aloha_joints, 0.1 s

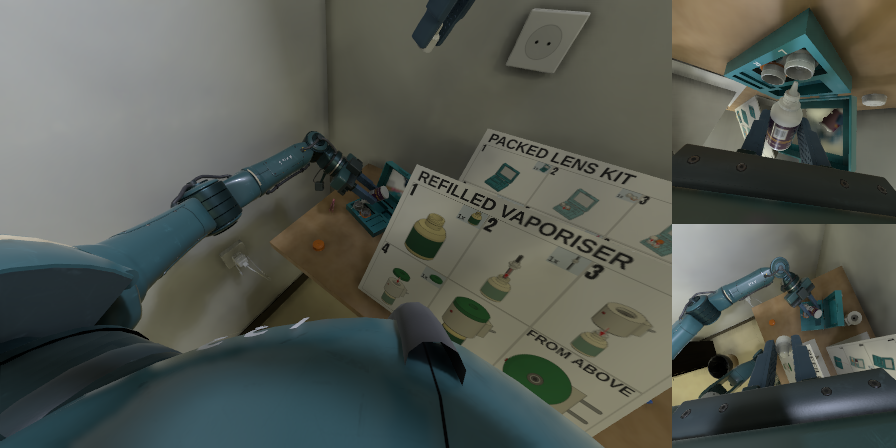R joints 105 14 -55 82 95 -102 -163, 460 16 455, 22 41 -88, 84 -55 -5, 20. L joints 60 20 -55 47 -71 73 97, 600 65 74, 0 -83 -56, 100 -2 1, 35. Torso joints 381. Base. Head 17 49. Camera 104 23 506, 63 19 -75, 29 -96 0
[1.053, 0.350, -0.962, 0.821, -1.238, 1.267, 1.699, 0.32, 1.825, 0.244, -0.955, 1.429, 1.651, -1.788, -2.838, 0.18, 0.381, 0.000, 0.000, 0.000, 0.297, 0.854]

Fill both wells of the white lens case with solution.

[1.053, 0.350, -0.962, 0.822, -1.237, 1.267, 1.699, 0.30, 1.825, 0.244, -0.955, 1.429, 1.651, -1.788, -2.838, 0.16, 0.381, 0.000, 0.000, 0.000, 0.296, 0.853]
